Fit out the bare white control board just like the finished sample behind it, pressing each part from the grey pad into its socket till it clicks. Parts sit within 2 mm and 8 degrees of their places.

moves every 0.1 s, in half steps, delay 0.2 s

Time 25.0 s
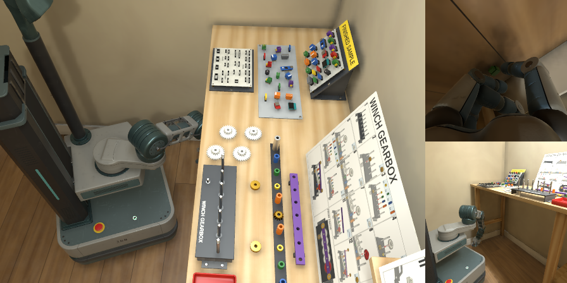C554 R492923548495587550492450586000t500513640i524500658m500479598r476500657e482800494

R500506504
R501504502
R501502502
hold
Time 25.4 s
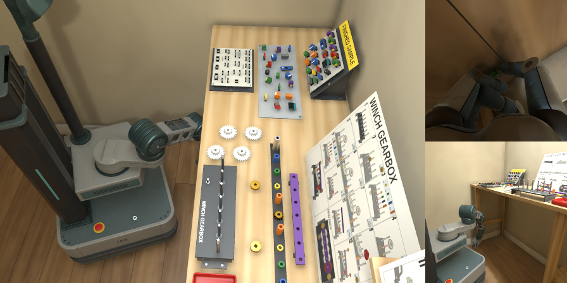C554 R492925549496587550492450586000t500513640i524500658m500479598r476500657e482803494

hold
R500502500
hold
R499502498
hold
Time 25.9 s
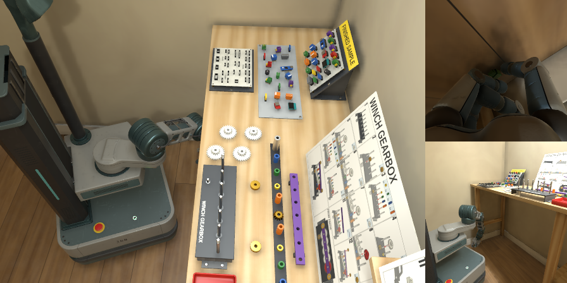C554 R492925549496587550492450586000t500513640i524500657m500479598r476500657e481803494

hold
Ri498500500r502500500
hold
Rr502500500
Rr502500500
Rr502500500
Rr502500500
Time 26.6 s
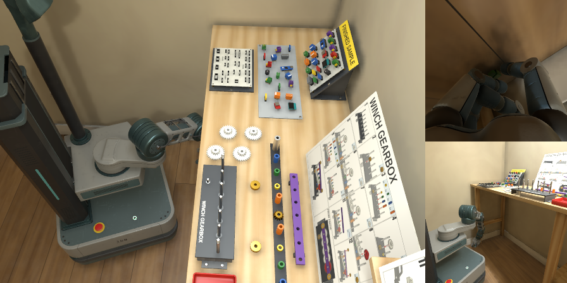C554 R492925549495586550492450586000t500513640i523500658m500479598r479500657e481803494

Rr502500500
Rr502500500
Rr502500500
Rr502500500
Rr502500500
Rr502500500
Rr502500500
Rr502500500
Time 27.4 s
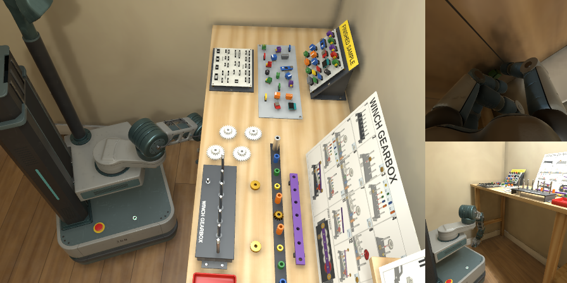C554 R492925549495586550492450586000t500513640i523500658m500479598r482500657e481803494

Rr502500500
Rr502500500
Rr502500500
Rr502500500
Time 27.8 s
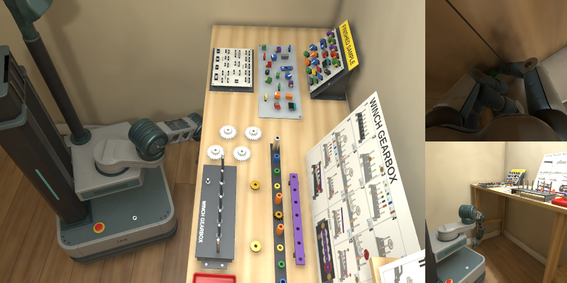C554 R492925549495586550492450586000t500513640i523500658m500479598r484500657e481803494

R502498499r502500500
R502494499r502500500
R499482498i499500500r502500500e500484496
R500470496r502500500
